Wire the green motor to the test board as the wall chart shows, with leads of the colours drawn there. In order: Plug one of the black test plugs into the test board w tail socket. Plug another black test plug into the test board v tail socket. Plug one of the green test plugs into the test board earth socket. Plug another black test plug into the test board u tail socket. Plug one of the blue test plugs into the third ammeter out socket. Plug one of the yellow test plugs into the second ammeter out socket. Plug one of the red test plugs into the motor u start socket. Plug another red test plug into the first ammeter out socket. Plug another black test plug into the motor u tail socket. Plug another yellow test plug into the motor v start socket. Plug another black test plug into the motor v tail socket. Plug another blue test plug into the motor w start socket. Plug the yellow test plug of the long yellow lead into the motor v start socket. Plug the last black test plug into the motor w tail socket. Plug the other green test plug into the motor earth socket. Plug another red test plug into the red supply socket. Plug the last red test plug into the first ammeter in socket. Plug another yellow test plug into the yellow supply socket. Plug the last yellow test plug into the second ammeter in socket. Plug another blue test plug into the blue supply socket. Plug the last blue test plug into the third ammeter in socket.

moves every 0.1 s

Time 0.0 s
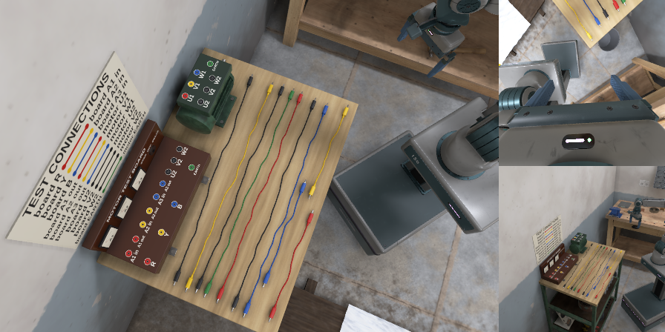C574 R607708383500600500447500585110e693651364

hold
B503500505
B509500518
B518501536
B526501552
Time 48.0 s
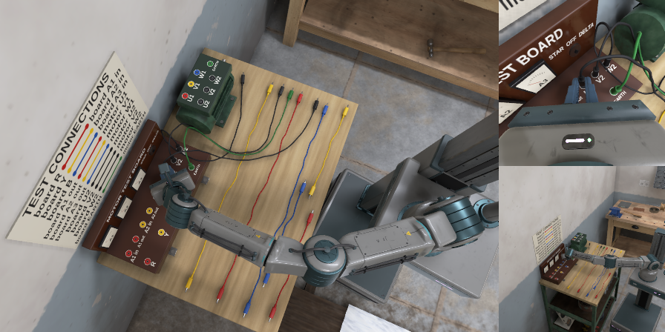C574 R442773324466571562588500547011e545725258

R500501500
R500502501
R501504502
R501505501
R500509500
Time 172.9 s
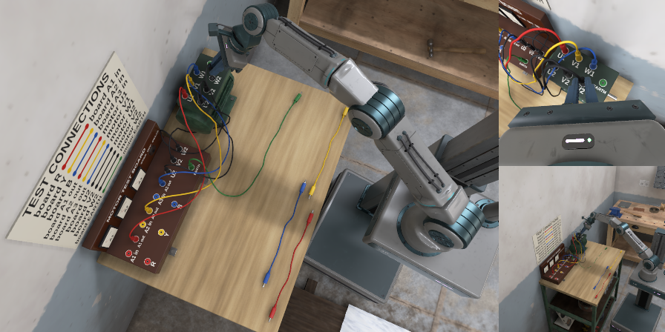C574 R475741390443581486477500597011e573694338

hold
R500500500
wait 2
R500501500
R500502501
R500504501
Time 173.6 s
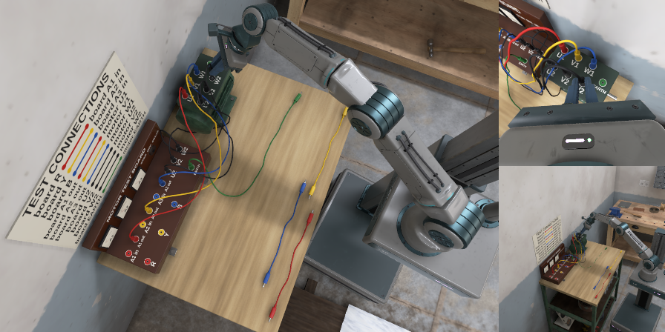C574 R475742390444582486477500597011e572694338

R500505501
R500506500
R501507500
R501507500
R500505500
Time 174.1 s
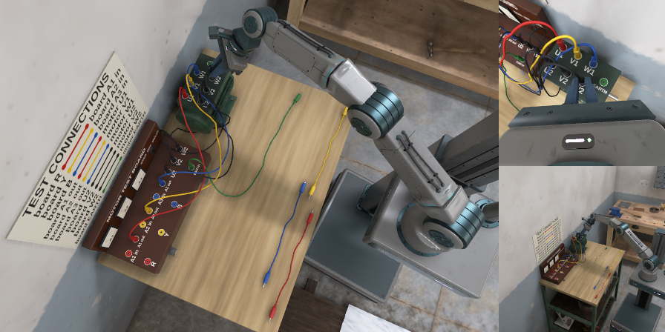C574 R475745390443581486477500597011e573695339

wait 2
R500502500
hold
R500503500
R500507500
R500512500
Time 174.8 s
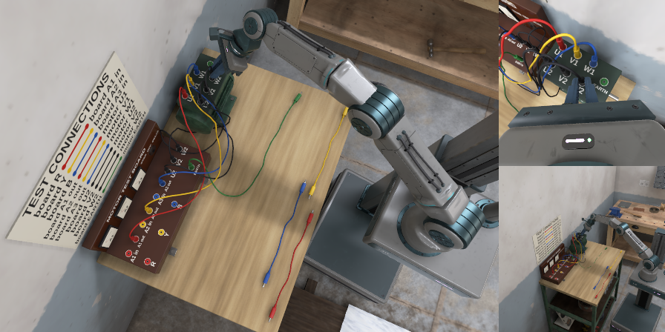C574 R475746390443581486477500597011e573694338

R500516500
R501517500
R500516501
hold
R501506501
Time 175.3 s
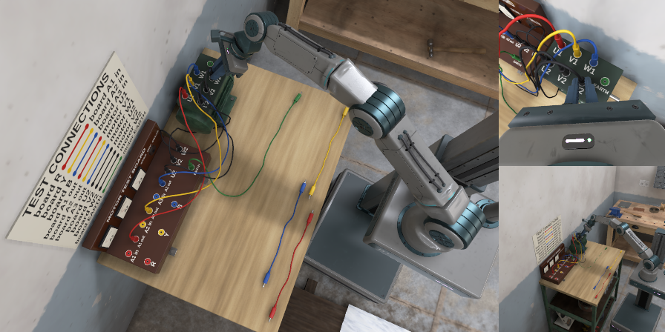C574 R475748390442580486477500597011e573694339

R501501500
R501500500
hold
hold
R501500500500500499512
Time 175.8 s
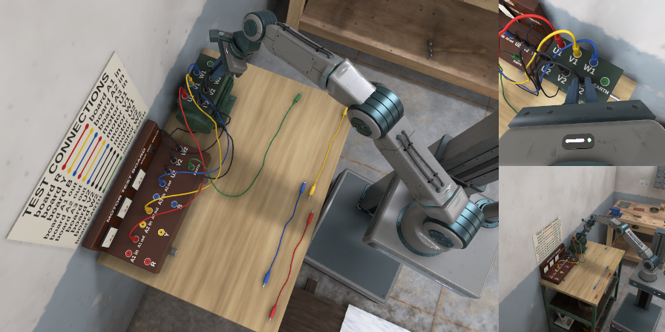C574 R475748390443581486477500597016e573695339

hold
hold
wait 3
R502496501
R505490501
R509483502
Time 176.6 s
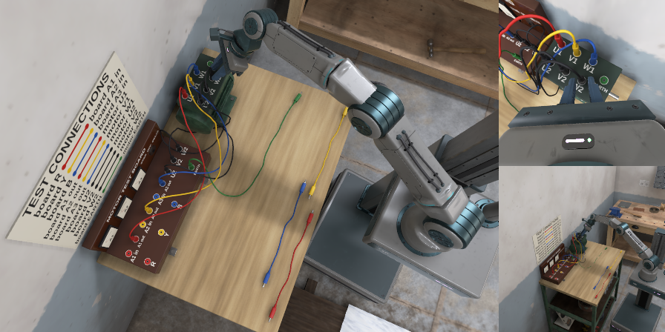C574 R476746391444582486477500597023e573694339

R515479501500499499500
R524483499501497494500
R532492497503494489500
R538506495505491483500
R542517496507488478500
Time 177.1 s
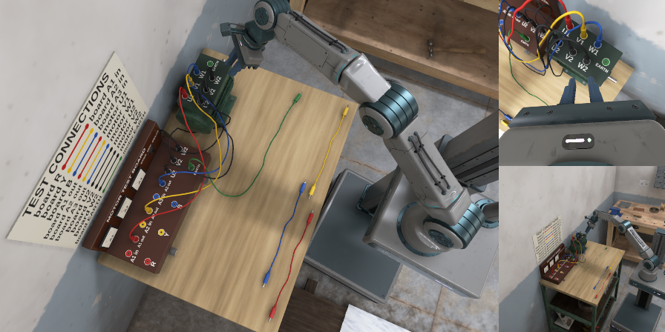C574 R491741390458590487469500595023e577687336

R541523498509486476500
R538524501510486476500
R536525504511486476500
R535526505513486476500
R536526504515486476500
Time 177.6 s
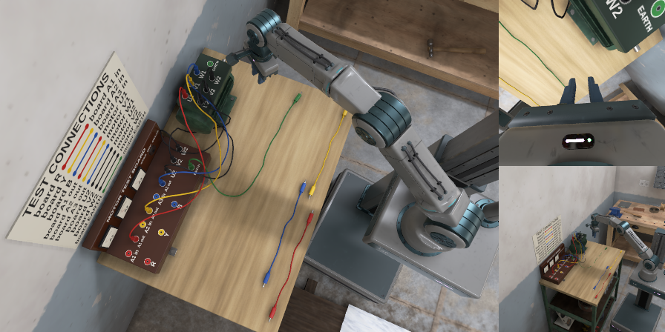C574 R511754392501600501446500584023e572687329

R538524502516486477500
R539524501517486479500
R540524500518486480500
R539524500519486481500
R537524499519486482500
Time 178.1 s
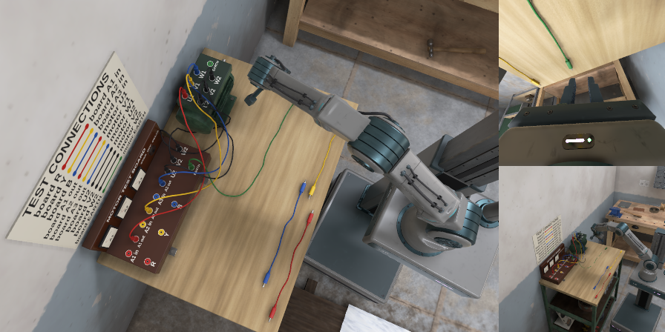C574 R532768393533587537426499567023e567681313

R531525499516489485500
R523526499513491489500
R515524500508494494500
R507519499504497497500
R503512500
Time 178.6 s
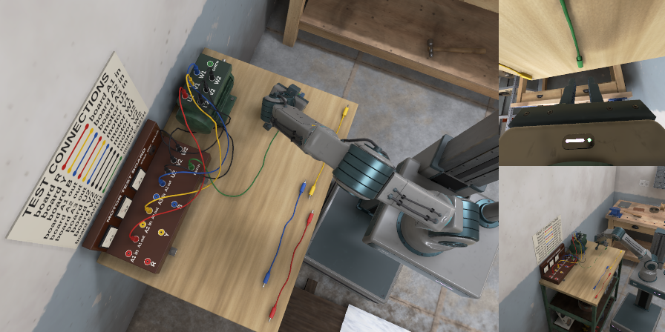C574 R543781393539571558417500556023e560686302

R500506500
R500502500
hold
hold
hold
R502505502
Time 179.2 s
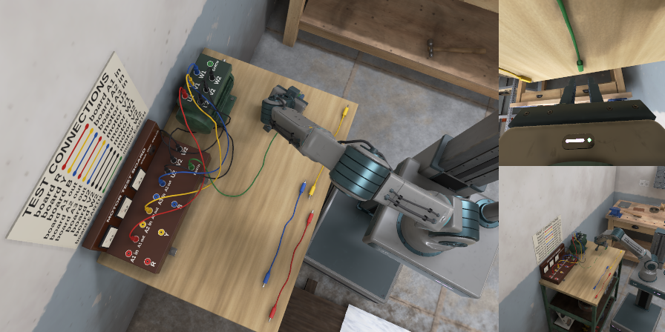C574 R543783393540571558417500556023e559687302

R504510504
R504516504501499500500
R503518502
R501515500
R501509500
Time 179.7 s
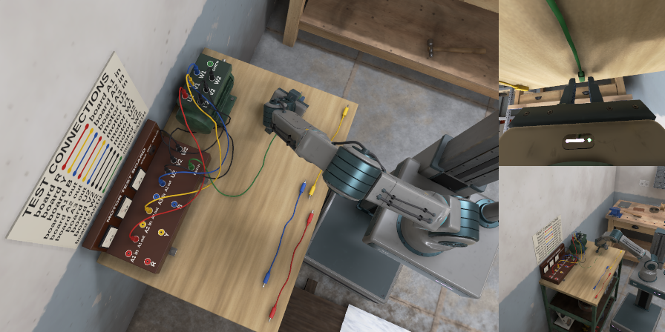C574 R544791394539570559417500555023e556692303

R500504500
R500501500
hold
R500500500499500500487
hold
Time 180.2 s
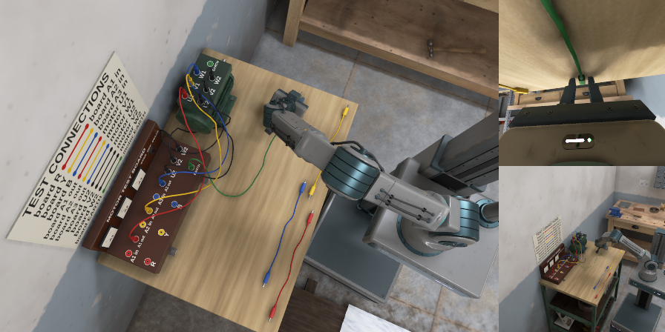C574 R544792394539571559417500555015e556693303

R500500500500500500500
hold
R500501500
R500504500
R500508500
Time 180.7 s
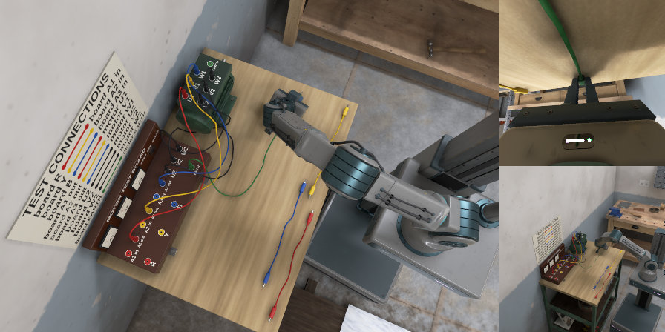C574 R544792394539571559417500555012e555693303

R500508500
hold
hold
R500502500499500500494
R500495500499500501494
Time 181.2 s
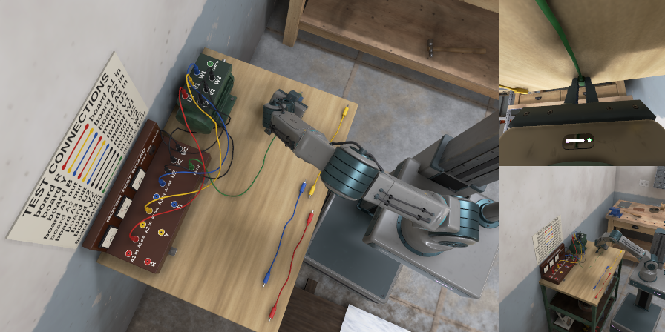C574 R544792394540570559417500556012e555693303

R498481500498501502494
R494468501496502503500
R486462502492506505500
R478460504488509509500
R469461505485512513500
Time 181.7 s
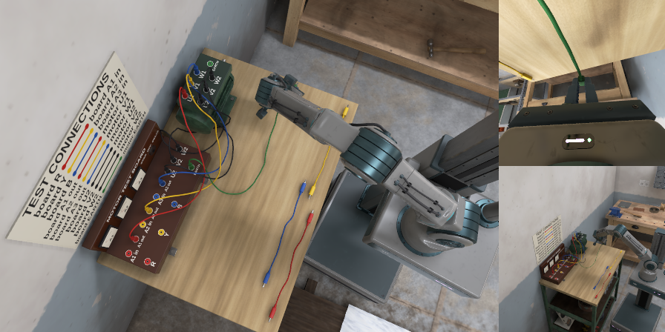C574 R537774395536582545423500563011e564683309

R464463505483514516500
R461467504482515518500
R462470503482515520500
R465472501484515521500
R468474498485515522500
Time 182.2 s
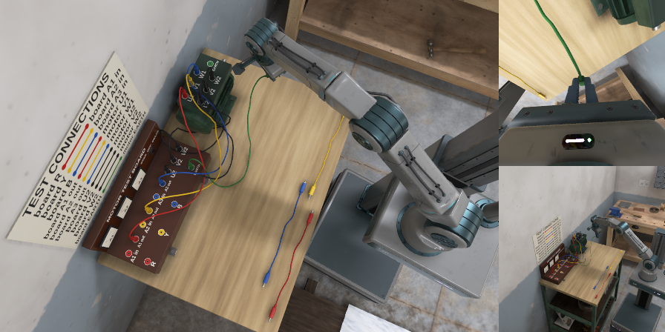C574 R517755396512599508443500582011e571687328

R470475494486515523500
R470475493487515524500
R469474495489516524500
R466475498490516524500
R461478502492515525500
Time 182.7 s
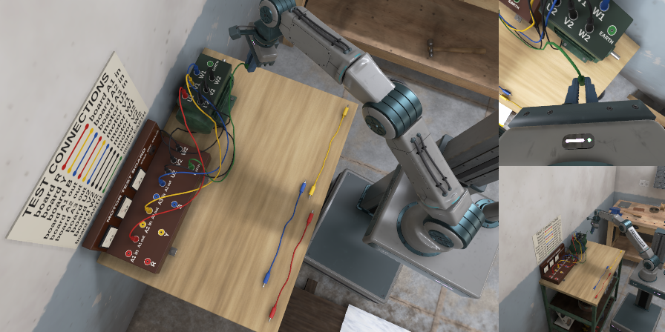C574 R500741393468594489468500595011e578685335

R457481507493515525500
R453485513495515524500
R452491517496514523500
R458500517498511519500
R467508515499508514500
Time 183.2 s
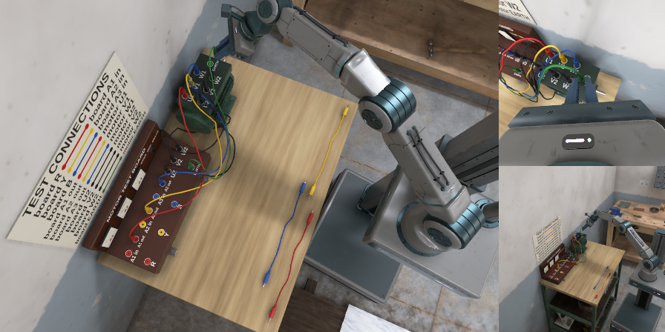C574 R477736400433574494491500600011e578690341

R480514509500505508500
R491517505500503504500
R497513502
R500508501
R500504500
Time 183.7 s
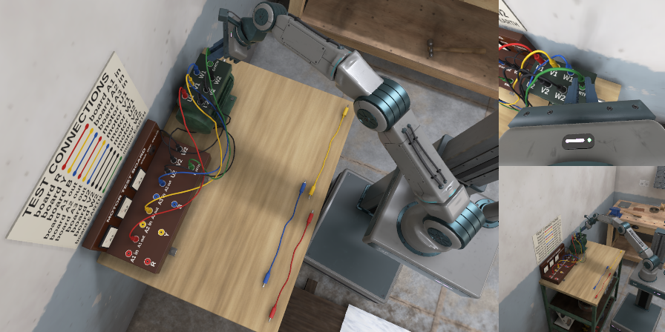C574 R473742402429570496494500600011e577694343

hold
R500501499
hold
hold
hold
R500502500
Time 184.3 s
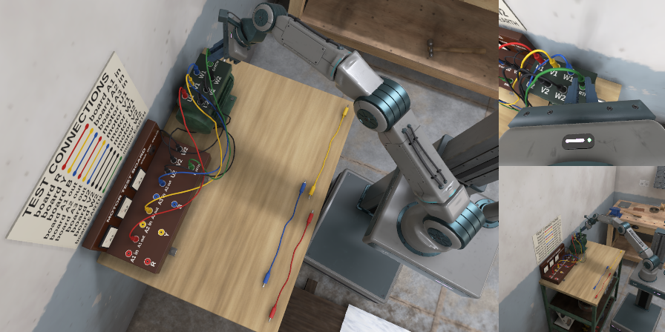C574 R473742402429570496494500600011e577694343

R501504500
R501506500
R500507500
R500510500
R500512500
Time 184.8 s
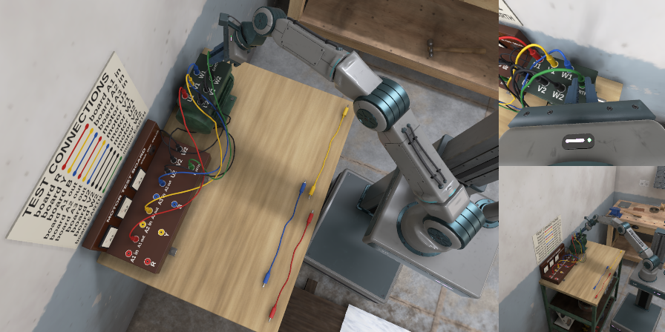C574 R473746402429570496494500600011e577695343

R501513500
R501517500
R501517500
R501518500
R501515500
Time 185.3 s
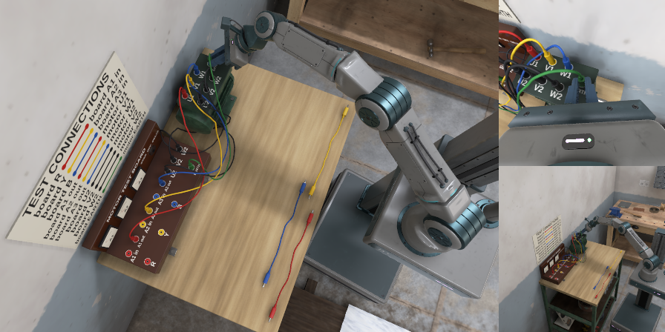C574 R473749402427568496494499600011e577695344

R501514500
R501508500
R501503500
R501502500
hold
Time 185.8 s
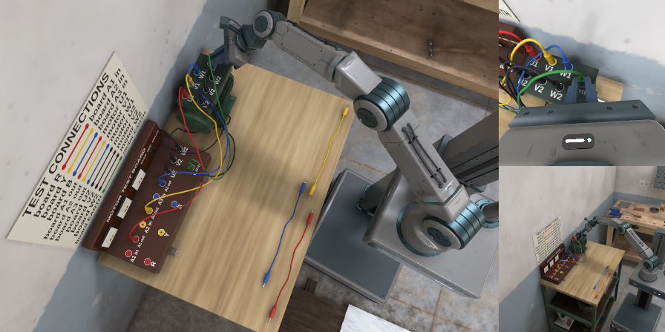C574 R473749402428570496494500600011e577695344

R501502499
hold
R501502499500500499512
hold
hold
R500500500
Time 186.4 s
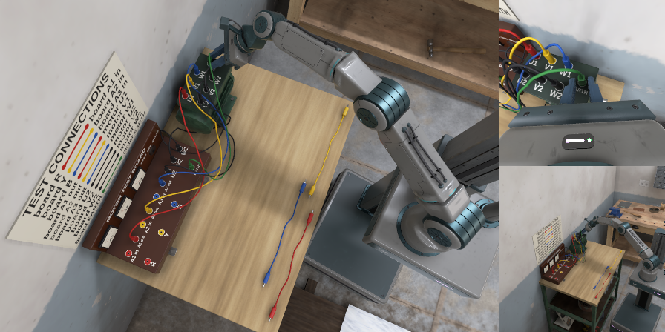C574 R473749402429570496495500600023e577695344

hold
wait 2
R503496500
R506491500e502493496
R512483499
R515478495500501499500
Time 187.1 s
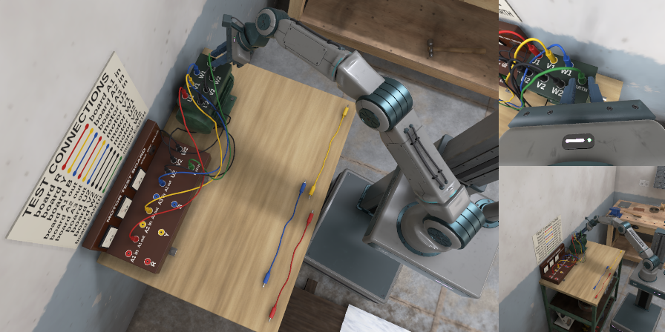C574 R476746402429570496494500600023e578692342

R518479485500505496500
R518485472500510492500
R517491456499515488500
R517497445498518486500
R516501439498520485500
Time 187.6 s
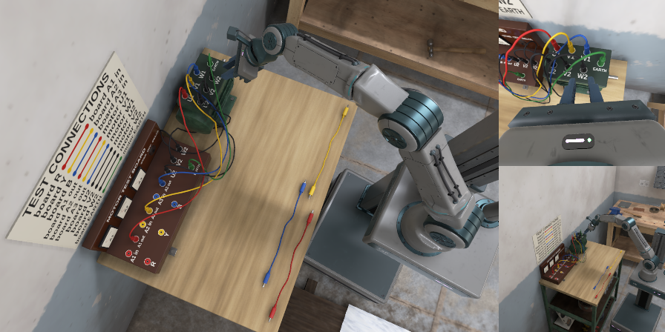C574 R485740384442581508515501599023e582672321

R516504437497521484500
R515506437495521484500
R514507437493521485500
R514510437492521485500
R514512436491521486500
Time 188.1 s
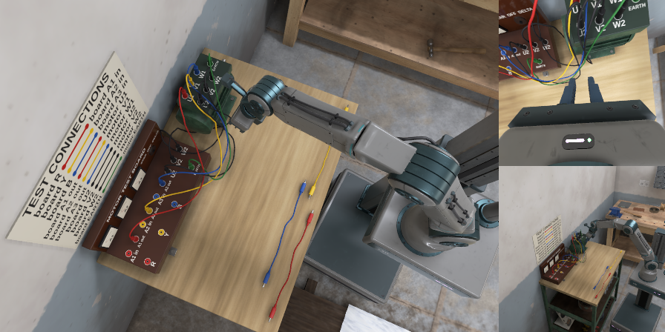C574 R494744350472595516551501586023e580665293

R514513436490521487500
R514513437490521487500
R514513437488521488500
R513513436487521490500
R513513436486520491500
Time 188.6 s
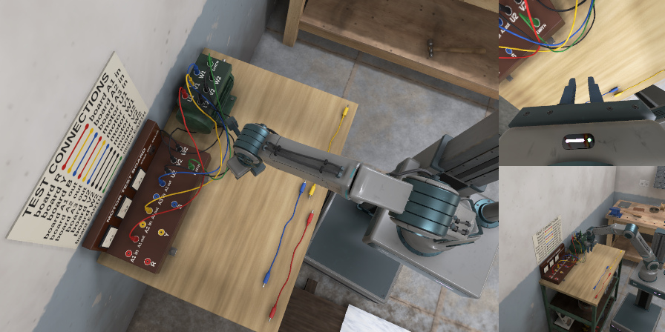C574 R503750316498600502580501559023e579665279

R513514436486520491500
R513514437485521492500
R513514437485521494500
R513513437484520496500
R512514437484520497500
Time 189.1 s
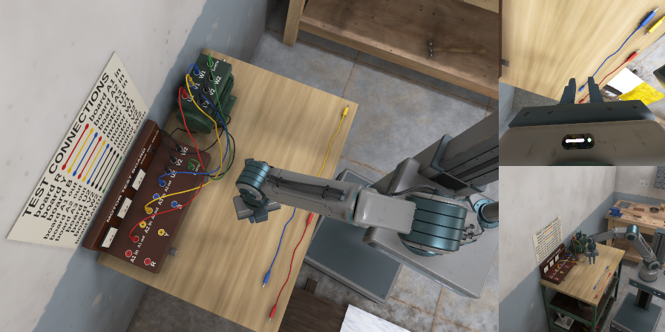C574 R511758282506596474597500525023e582664273

R512515439484521498500
R513516439483520499500
R513517440484520501500
R512520441484520502500
R512521441484519503500
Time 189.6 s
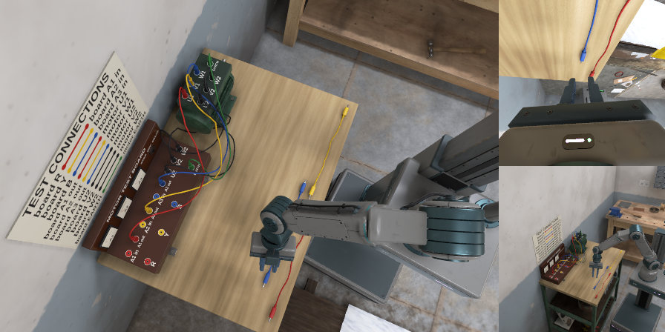C574 R518767249493584446599500487023e588661269

R511522445486519503500
R510524454488516504500
R508526464491512504500
R505525479495508502500
R502520490498504501500
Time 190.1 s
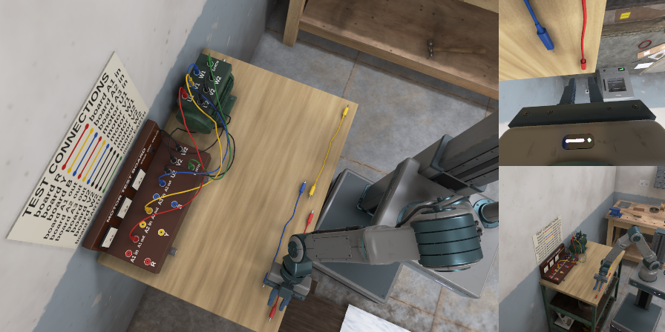C574 R523779227474572435593500462023e585663265

R501512496
R500506499
R500502500
hold
R500500500
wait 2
R499501496
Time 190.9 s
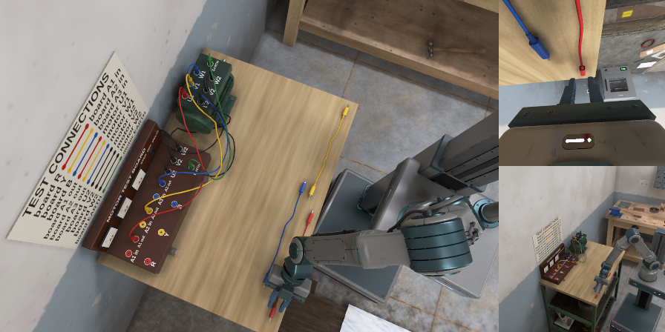C574 R523783226473571435592500461023e582665264

R498503492
R497507489
R497510489
R498513492500499500500
R499514497
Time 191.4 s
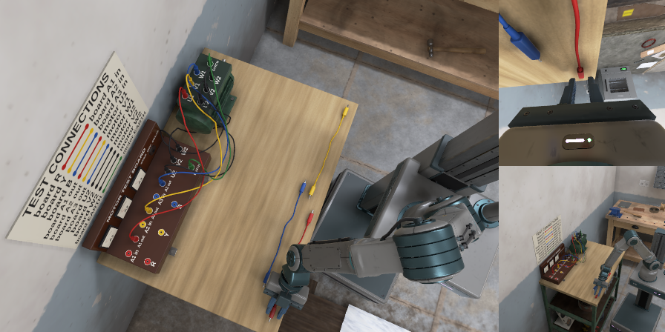C574 R522787221473571435592500462023e579668261

R500511500
R500506500
R500503500
hold
R500500500
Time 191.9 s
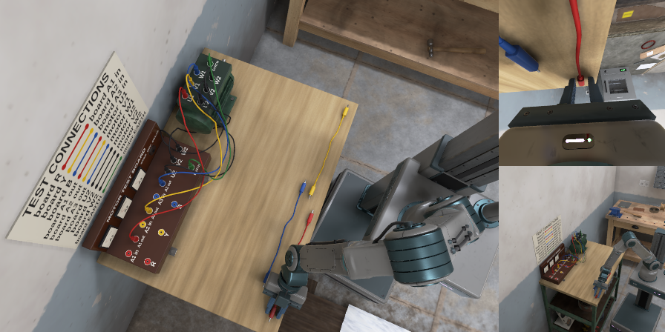C574 R522791221473571435593500462023e577671260

R500500500500500500487
hold
hold
hold
R500501500
R500505500
